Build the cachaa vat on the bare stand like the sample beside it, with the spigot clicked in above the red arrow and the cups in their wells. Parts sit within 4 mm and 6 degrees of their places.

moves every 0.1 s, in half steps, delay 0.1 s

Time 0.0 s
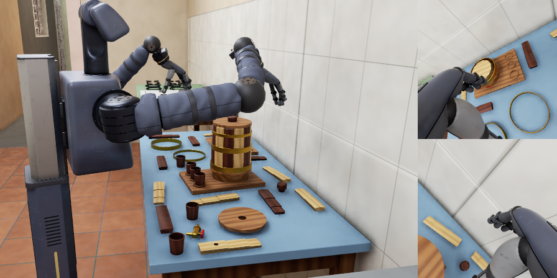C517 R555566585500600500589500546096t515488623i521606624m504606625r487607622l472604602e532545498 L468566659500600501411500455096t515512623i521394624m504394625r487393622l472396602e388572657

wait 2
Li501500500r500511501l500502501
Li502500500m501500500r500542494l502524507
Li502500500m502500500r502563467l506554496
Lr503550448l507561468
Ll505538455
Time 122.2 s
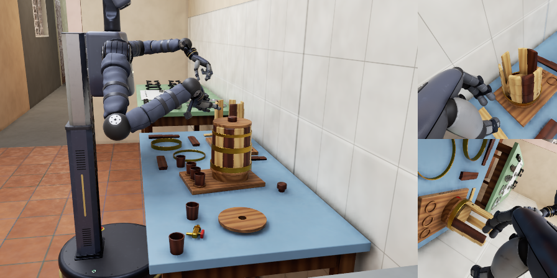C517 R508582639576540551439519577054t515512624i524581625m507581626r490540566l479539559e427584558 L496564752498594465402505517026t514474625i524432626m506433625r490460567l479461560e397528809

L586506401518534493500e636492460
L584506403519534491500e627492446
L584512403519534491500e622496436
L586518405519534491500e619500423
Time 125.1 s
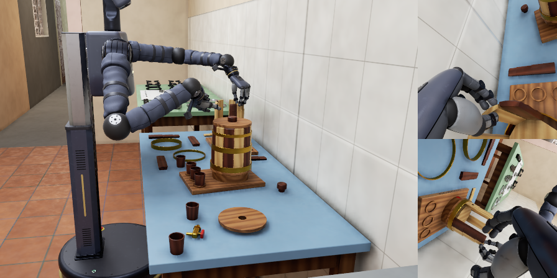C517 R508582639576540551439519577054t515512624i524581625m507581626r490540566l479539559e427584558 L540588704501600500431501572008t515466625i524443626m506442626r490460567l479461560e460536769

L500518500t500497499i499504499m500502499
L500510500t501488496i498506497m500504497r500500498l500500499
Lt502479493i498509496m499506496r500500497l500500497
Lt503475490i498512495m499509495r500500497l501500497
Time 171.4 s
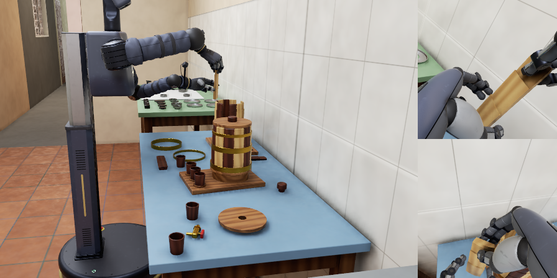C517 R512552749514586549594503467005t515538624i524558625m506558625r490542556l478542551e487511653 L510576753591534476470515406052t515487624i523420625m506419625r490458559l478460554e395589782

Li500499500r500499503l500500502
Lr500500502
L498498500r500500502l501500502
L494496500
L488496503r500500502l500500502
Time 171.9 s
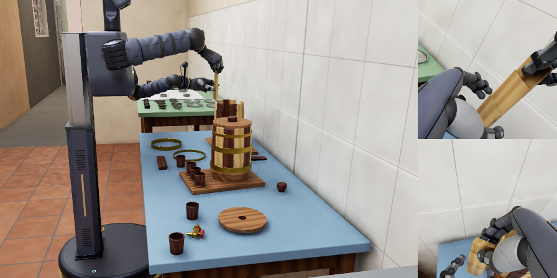C517 R512552749514586549594503467005t515538624i524558625m506558625r490542556l478541551e487511653 L510576753591534476470515406054t515488624i524419625m506419625r490459564l478460557e395589782

L480494505l500500501
R498498494500498500500 L477490509r500501501l500500501
R491500481500492498500t502521492r499501500 L477484517
R484500461500484498500 L483482525
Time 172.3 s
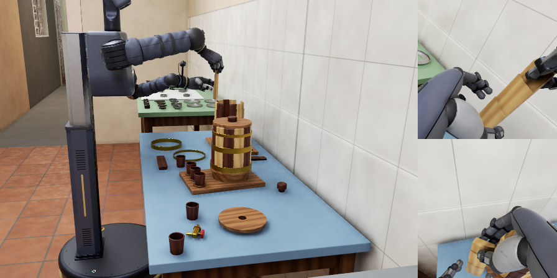C517 R511552748514586549594503467005t515538624i524558625m506558625r490542556l478541551e487511653 L506574754591534476470515406054t515488624i524419625m506419625r490459566l478460559e392587784

R476500435500474498500 L492482527
R469500412498464500500 L498482526e489472525
R461502394498456500500 L501486520e495476520
R457502384498452498500e517504351 L503490514
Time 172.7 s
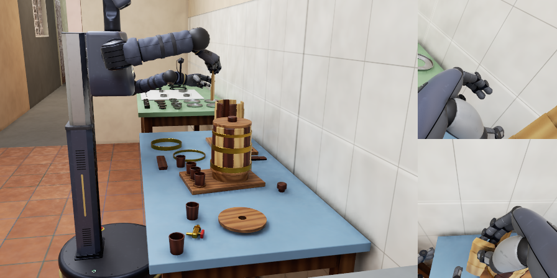C517 R506552736506586550599502485005t515537624i524558625m506558625r490543556l478541551e493511636 L504571760591534476470515406054t515488624i524419625m506419625r490460566l478460559e388582789

R457504380496450498500e502506344
R457504380496450498500e486510345 L500498502
R459508380496450498500e472520341
R465512380496450498500e456526344
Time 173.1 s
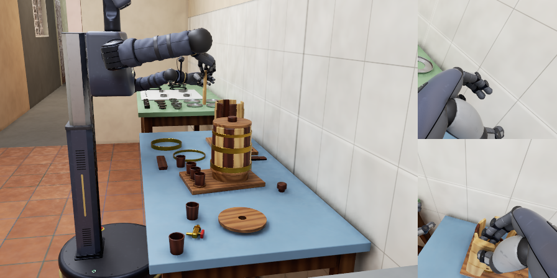C517 R497553711490587547598500520005t515537624i524558625m506558625r490543556l478541551e494513604 L504569762591534476470515406054t515488624i524419625m506419625r490460566l478460559e388580791

R475520385496448498500e443530353 L500498500
R490528396496448500500e436530372
R515540423496450500500
R541548455498450498500
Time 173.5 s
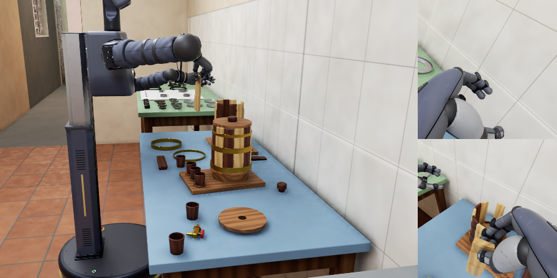C517 R491557686476589538584499555005t515537624i524558625m506558625r490543556l478541551e484519573 L504569762591534476470515406054t515488624i524419625m506419625r490460566l478460559e388580791

R568556496498450498500
R586562525498450498500
R593564542496450496500
R591562545496452496500
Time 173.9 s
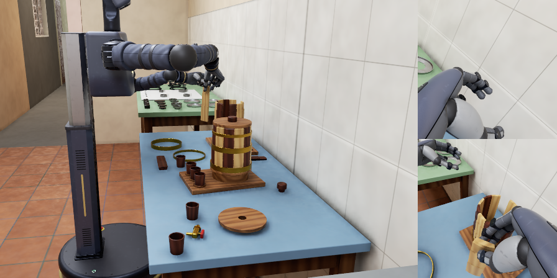C517 R503569683464590526559500581005t515537624i524558625m506558625r490543556l478541551e484527573 L504569762591534476470515406054t515488624i524419625m506419625r490460566l478460559e388580791

R577552541498460496500
R562544534500470496500
R544530527500480496500e518520565
R526518524500490498500e511508545
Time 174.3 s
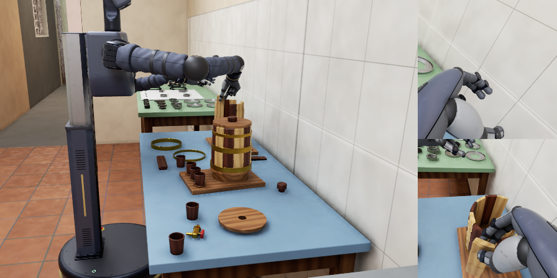C517 R520580691460591513532501595005t515537624i524558625m506558625r490543556l478541551e493537593 L504569762591534476470515406054t515488624i524419625m506419625r490460566l478460559e388580791

R513508519e508502530
R507504512e503502514
Re502498506
R500500500
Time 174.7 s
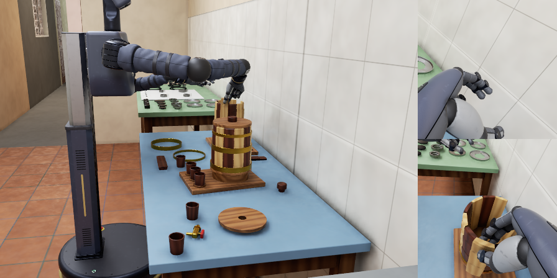C517 R524583695459591511528501596005t515537624i524558625m506558625r490543556l478541551e495538600 L504569762591534476470515406054t515488624i524419625m506419625r490460566l478460559e388580791

hold
hold
hold
R502498500502498498500
R502498498
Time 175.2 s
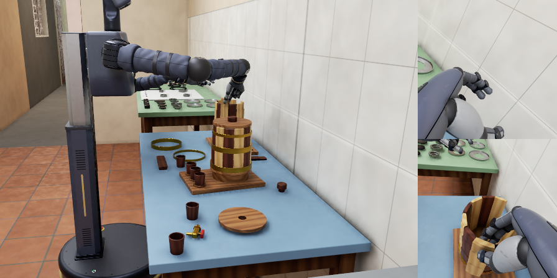C517 R524583696460591511528501596005t515537624i524558625m506558625r490543556l478541551e495538600 L504569762591534476470515406054t515488624i524419625m506419625r490460566l478460559e388580791

R502500498502498500500
R502504506502498500500
R505506514
R505508516
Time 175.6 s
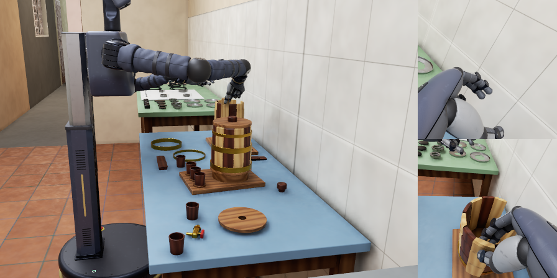C517 R524584696460591512526499596005t515537624i524558625m506558625r490543556l478541551e495539601 L504569762591534476470515406054t515488624i524419625m506419625r490460566l478460559e388580791

R503510512
R503508510
R503504510
R502504508
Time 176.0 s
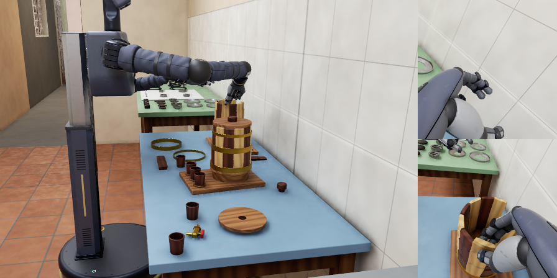C517 R525586699460591512526499596005t515537624i524558625m506558625r490543556l478541551e495540604 L504569762591534476470515406054t515488624i524419625m506419625r490460566l478460559e388580791

R502506506t501521492i498489496
R500512502
R500516498
R500520494
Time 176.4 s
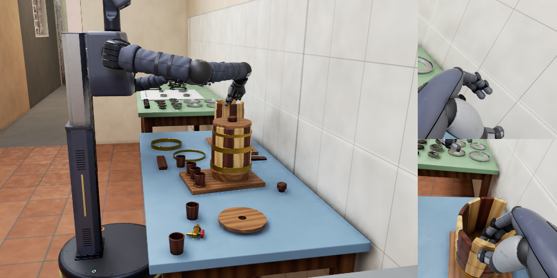C517 R525587700460591512526499596005t514537624i523558625m506558625r490543556l478541551e495541606 L504569762591534476470515406054t515488624i524419625m506419625r490460566l478460559e388580791

R500520494
R498516496
R498508498
R498506500
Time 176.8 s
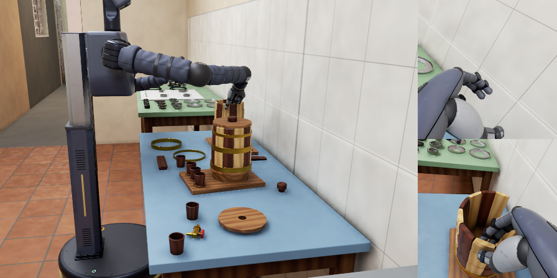C517 R525591699461591512526499596005t514537624i523558625m506558625r489543556l478541551e495543605 L504569762591534476470515406054t515488624i524419625m506419625r490460566l478460559e388580791

R500506500500500500500
hold
hold
R500500500500500500500
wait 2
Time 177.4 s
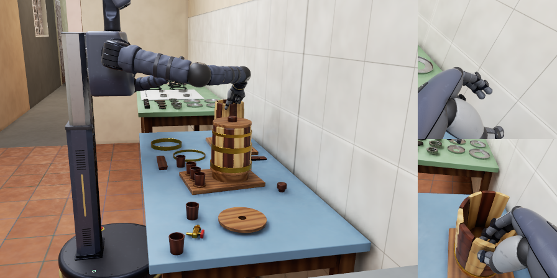C517 R525591699462592512526498596005t514537624i523558625m506558625r489543556l478541551e494543605 L504569762591534476470515406054t515488624i524419625m506419625r490460566l478460559e388580791

hold
Rt501518493i499491497m500491496
Rt500508498i499496499m500496499 L500500500
Rt500499500i500501500m500501500
Rt500498500i500502500m500502500
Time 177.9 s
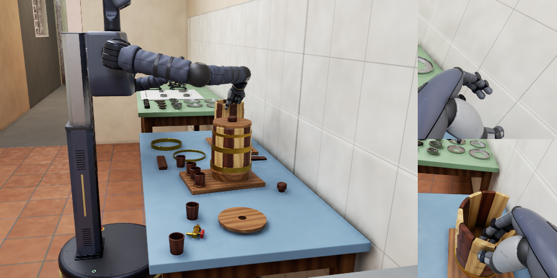C517 R525591699461591512526498596007t514536625i524558625m506558626r489543556l478541551e494543605 L504569762591534476470515406054t515488624i524419625m506419625r490460566l478460559e388580791

Rt500497500i500503500m500503500
Rt500497500i500504500m500504500
Rt500490500i500510500m500509500r500498503l500499503
Rt501483499i500517500m500516499r501497505
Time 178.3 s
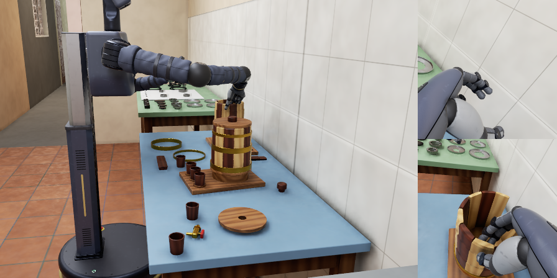C517 R525591699461591512526498596015t514533625i524562625m506562626r489543556l478541551e494543605 L504569762591534476470515406054t515488624i524419625m506419625r490460566l478460559e388580791

Rt501481499i500518500m500517499r501498508l501498506
Ri500511500
Rr500500505l500500503
Rt500498500r500500506l500500502
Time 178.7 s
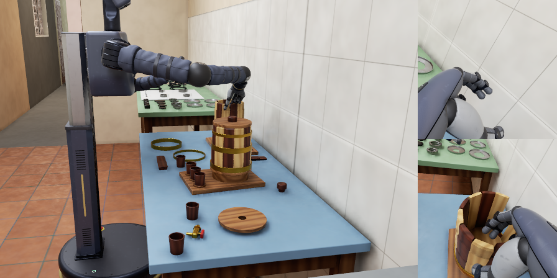C517 R525591699462592512526498596052t515514624i524581626m506580625r490540564l479539557e495543605 L504569762591534476470515406054t515488624i524419625m506419625r490460566l478460559e388580791

Rr500500506
Rl501500502
hold
R500504498r499500502
R500506498r499500501
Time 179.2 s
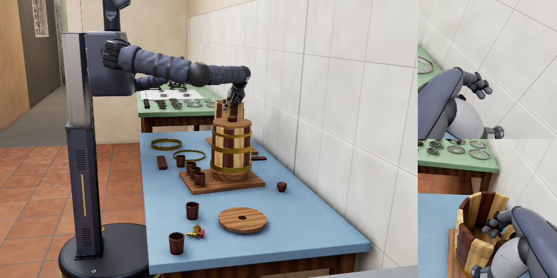C517 R525591699462592513526498596053t515512624i524581626m506581625r490540570l479539559e495543605 L504569762591534476470515406054t515488624i524419625m506419625r490460566l478460559e388580791

R498502498
R498496498
R496482498500498502500r500501499
R492466496500496502500
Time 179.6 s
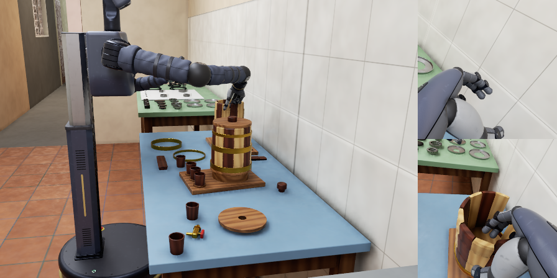C517 R525591699462592512526498596053t515512624i524581626m506581625r489540571l479540560e494543604 L504569762591534476470515406054t515488624i524419625m506419625r490460566l478460559e388580791

R477454485502488498500r501500498
R458446474506478494500r501500498
R438446462507466492500r500500498
R421448453509456489500r500500498e489484449
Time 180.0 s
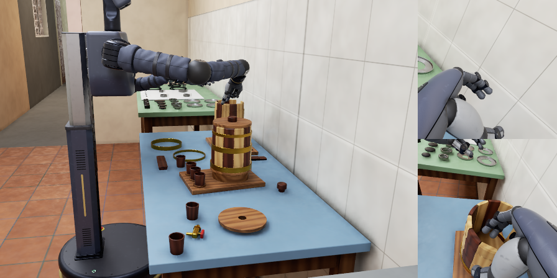C517 R519580695463592510515495599053t515512624i524581626m506581625r490540569l479540560e494540597 L504569762591534476470515406054t515488624i524419625m506419625r490460566l478460559e388580791

R407452450511450487500r500500498e485488445
R399456452513446487500r500500498e483494449
R393470452511444487500e483504459
R393484454511444487500e484506463
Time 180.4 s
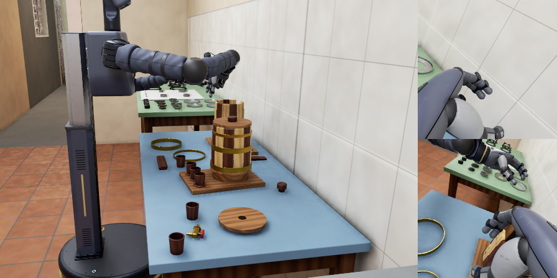C517 R502572685468595506482488598053t515512624i524581626m506581625r490540567l479540560e491538588 L504569762591534476470515406054t515488624i524419625m506419625r490460566l478460559e388580791

R401512454511446489500e482518465
R409538449511446489500e480526467
R422562445511446487500e478534471
R434578442511446487500e476538473
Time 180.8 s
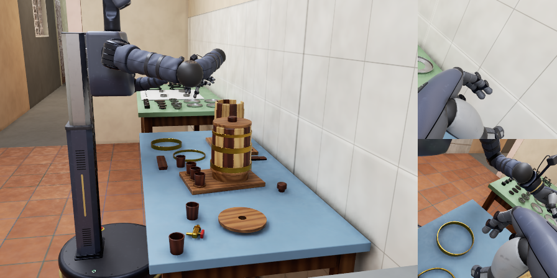C517 R481573675476597503444484581053t515512624i524581626m506581625r490540566l479540560e487541581 L504569762591534476470515406054t515488624i524419625m506419625r490460566l478460559e388580791

R444590437511446487500e474536474
R450594435511446487500
R454594431511446487500
R458592428511446487500
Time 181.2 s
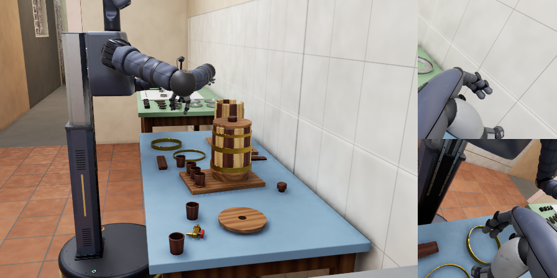C517 R469592662485599504416485551053t515512624i524581626m506581625r490540566l479540560e481549574 L504569762591534476470515406054t515488624i524419625m506419625r490460566l478460559e388580791

R459592426511446487500
R461590426513446487500
R462588428511448487500e468514470
R466586432511452487500e470510474
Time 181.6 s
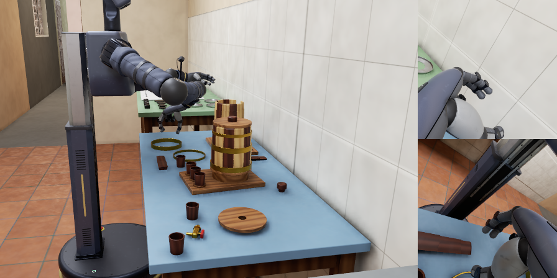C517 R460611646492599509401491513053t515512624i524581626m506581625r490540566l479540560e474555567 L504569762591534476470515406054t515488624i524419625m506419625r490460566l478460559e388580791

R473576444509460489500e475510480
R479562457506470492500
R488544473504482496500
R493528486502490498500
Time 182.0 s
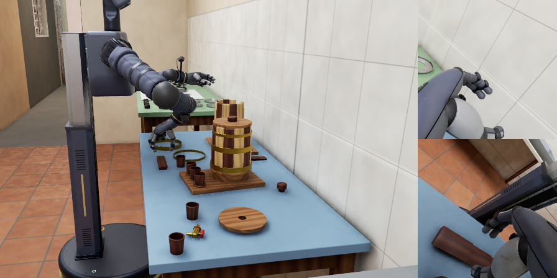C517 R455628634496599514402499483053t515512624i524581626m506581625r490540566l479540560e468557562 L504569762591534476470515406054t515488624i524419625m506419625r490460566l478460559e388580791

R498512496
R500504500
hold
hold
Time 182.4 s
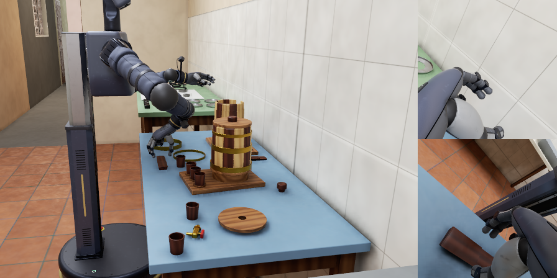C517 R454632632497599515402500478053t515512624i524581626m506581625r490540566l479540560e467558562 L504569762591534476470515406054t515488624i524419625m506419625r490460566l478460559e388580791

R498506502t500503500i500498500m500498500
R498514502t500504500m500499500
R500522502t501511499i500495499m500495499r500500498l500500498
R500528504t500503500i500498500m500499500r500500499l500499500
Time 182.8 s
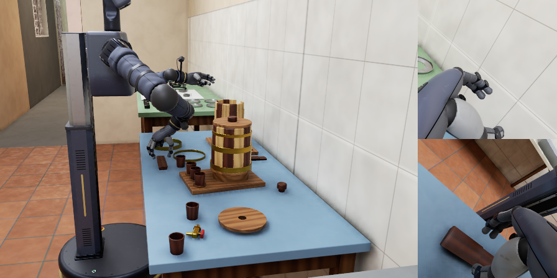C517 R454634632497599515402500478049t515515624i524579625m506580625r490540566l479540560e467559562 L504569762591534476470515406054t515488624i524419625m506419625r490460566l478460559e388580791

R500530502t501509499i500494499m500495499r500500498l500500499
R500528500t500496501i500501501m500500501r500500501l500500501
R500522500500502500500
R500516500
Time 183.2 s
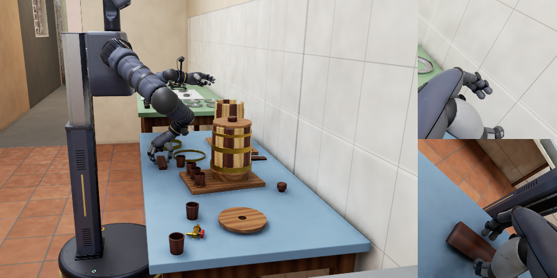C517 R454640633496599515402500479041t516520624i524576625m506577625r490540565l479539559e467562564 L504569762591534476470515406054t515488624i524419625m506419625r490460566l478460559e388580791

R500508500t500497500i500501500
hold
hold
hold
R500500500t500505500i500495500m500496500 L498498494504506500500t500496500i500504500m500504500
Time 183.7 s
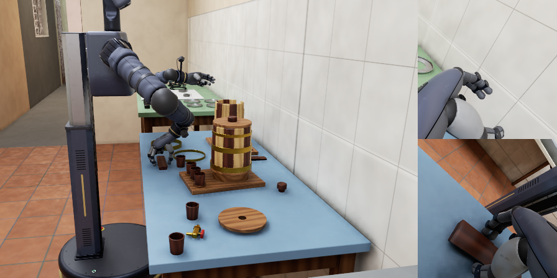C517 R454641633497599515402500479047t515515624i524578626m506577625r490540566l479539560e467563564 L504569762591534476470515406054t515488624i524419625m506419625r490460566l478460559e388580791

Ri500494500m500495500 L495496488506512500500t500488500i500512500m500512500
Rt500505500i500494500m500495500 L493490480510520501500t500488500i500512500m500512500
Rt500505500i500493500m500495500 L492486470514528503500t500499500i500501500m500501500
Ri500493500m500495500 L490480463520534505500t500492498i500503499m500504498r500500499l501500499
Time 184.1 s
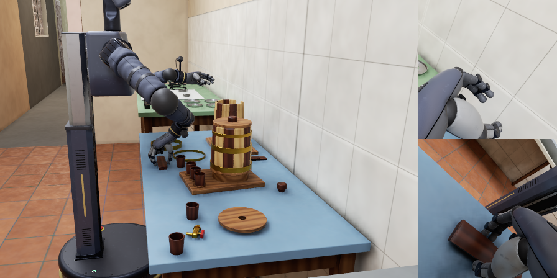C517 R454641633497599515402500479038t515520624i524573626m506573625r490540566l479539560e467563564 L503568759589536470462519409035t515479624i524429625m506429626r490460566l478460559e386577793

Rt499500500i500498500m500499500 L487478459522540505500t500497500i500503500m500503500r500500501l501501500
Rt500509498i499495498m500497498r500500499l500500499 L489476457522544505500e495418542
Rt501518496i499492497m500493497r500500497l500500497 L489476455522544507500t500498500i500501500m500501500r500500501l500500501e502418538
R500498500t502523494i499489497m500490496l501500497 L489474455522544507500t501488497i499506498m500506498r500500497l500499498e508424530
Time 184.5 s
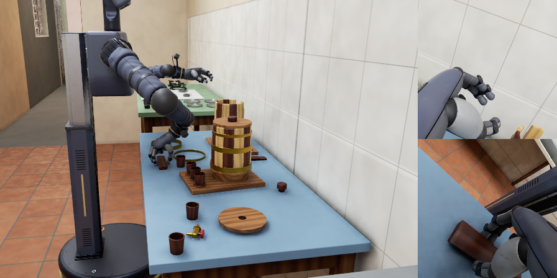C517 R454641633497599515402500479035t515520625i524570626m506571626r490540566l479539559e467563564 L501564750576544453438530428028t515475624i524432625m506432625r490460566l479461559e385563802

R500492500r500500497 L489474455522544505500t499500500i500501500m501500500r500500499l500500501e509432523
R500478500i499489497m500490497r500500497l501501498 L489474455522542505500t499503501i500499501m500499501l500500501
R498466500l501500498 L491474454522542505500r500500501
R495458510506500504500r500500497l500500498 L491472454522544505500r500500501
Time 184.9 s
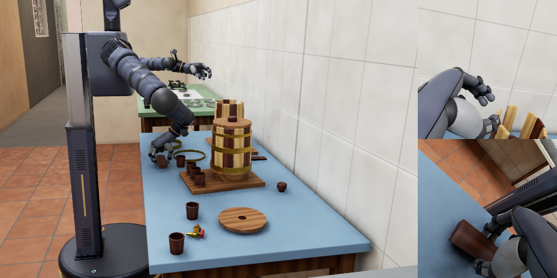C517 R454639633497599515402500479033t515522624i524569625m506571625r490540562l479540556e467562564 L498560739557557440418537456023t515472624i523433625m507433625r490460565l479461559e387549807

R492454527512500507500r500500497l500500498 L491474454522544507500
R489458549523498515500 L489474453524544507500
R486466573531498520500r500501498l500501498 L489476451524544505500
R490476593540500526500e516526533 L489478451522544505500
